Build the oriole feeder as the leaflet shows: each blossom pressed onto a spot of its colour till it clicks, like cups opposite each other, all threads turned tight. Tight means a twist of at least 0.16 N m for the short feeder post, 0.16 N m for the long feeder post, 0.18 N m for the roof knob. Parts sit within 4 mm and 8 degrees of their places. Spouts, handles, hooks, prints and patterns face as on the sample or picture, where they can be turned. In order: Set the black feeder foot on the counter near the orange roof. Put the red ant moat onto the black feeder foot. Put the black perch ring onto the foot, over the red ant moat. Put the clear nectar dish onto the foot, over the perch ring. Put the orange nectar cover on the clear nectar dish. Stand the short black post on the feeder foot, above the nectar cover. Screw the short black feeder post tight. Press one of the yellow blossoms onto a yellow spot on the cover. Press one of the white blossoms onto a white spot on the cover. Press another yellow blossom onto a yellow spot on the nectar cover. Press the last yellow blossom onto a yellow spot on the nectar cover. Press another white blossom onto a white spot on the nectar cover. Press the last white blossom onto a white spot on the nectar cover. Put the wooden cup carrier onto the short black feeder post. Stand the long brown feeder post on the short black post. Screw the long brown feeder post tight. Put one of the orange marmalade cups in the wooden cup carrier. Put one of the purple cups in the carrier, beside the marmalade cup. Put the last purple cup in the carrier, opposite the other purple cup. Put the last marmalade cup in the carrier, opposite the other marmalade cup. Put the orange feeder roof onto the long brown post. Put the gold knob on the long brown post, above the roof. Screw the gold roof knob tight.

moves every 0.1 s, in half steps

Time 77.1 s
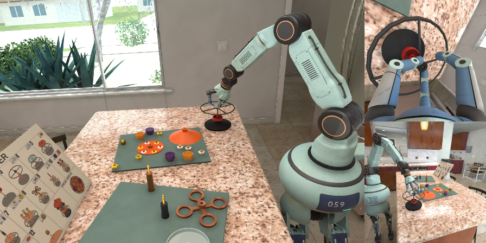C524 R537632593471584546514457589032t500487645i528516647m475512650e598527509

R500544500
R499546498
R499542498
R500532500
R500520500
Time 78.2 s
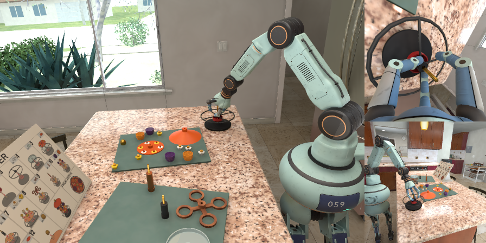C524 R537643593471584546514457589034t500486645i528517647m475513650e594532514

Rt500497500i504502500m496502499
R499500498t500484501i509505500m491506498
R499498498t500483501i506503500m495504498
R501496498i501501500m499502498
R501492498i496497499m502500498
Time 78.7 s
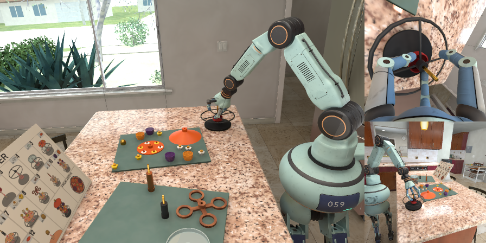C524 R537643592471584546514457589054t500469646i534520647m469517648e594531513

R500484500i494496500m502500499
R499472504t500499500m502500499
R499444504i497498500
R498416501
R497402488499498498500
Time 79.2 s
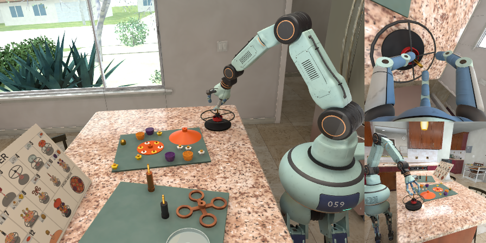C524 R537628593471584545514457589049t500468646i529516647m472517647e598527509

R494402473499496496500
R487420448500492494500
R481446424499488490500
R478476408497486488500
R476498401497484488500
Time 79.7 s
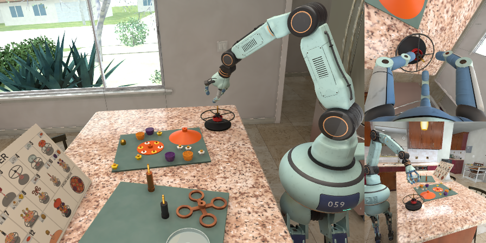C524 R533613574473587542501457590049t500468646i529516647m472517647e604519494

R474512395496484487500
R475514397497484488500
R475516397497482488500
R477516396497482488500
R477516398497484488500
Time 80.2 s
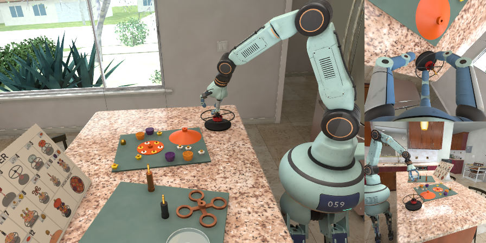C524 R527617545477590537482459590049t500468646i529516647m472517647e604517482

R475516397495484489500
R475516397495482489500
R476516394495480489500
R477514398495482489500
R475514397495482489500
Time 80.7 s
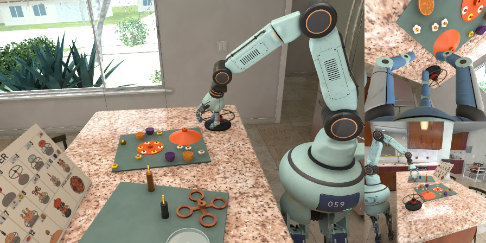C524 R521621517481594530463465586049t500468646i529516647m472517647e602517474

R475516397495482491500
R477516396495482491500
R477516396495482489500
R477516396493482490500
R475516397493482491500
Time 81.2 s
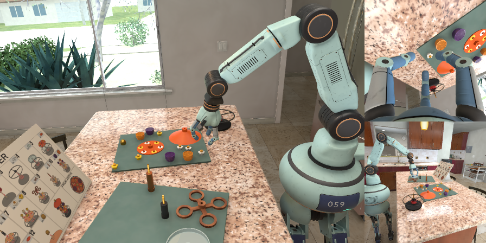C524 R514625488486596524446472580049t500468646i529516647m472517647e597519466

R475516399493482491500
R477516396493482491500
R477514396494480493500
R475516397494480493500
R475516397493482491500
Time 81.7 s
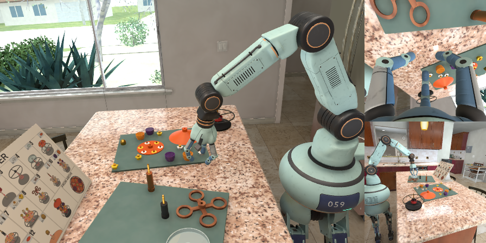C524 R508629459490598517431480570049t500468646i529516647m472517647e590524457

R477516398493482491500
R477516398494480493500
R477516396492480494500
R477516398492482494500
R475516397492482494500
